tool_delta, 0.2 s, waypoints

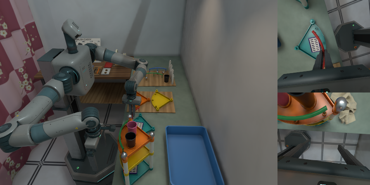R -212 775 545, 0 100 0, -14 0 -99, 128. L -68 923 998, 0 100 1, -97 0 24, 9. Base. Camera 1031, -1 59 81, 100 2 0

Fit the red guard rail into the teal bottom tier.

R500500500500500500500 L524502523501501498497 B500500500
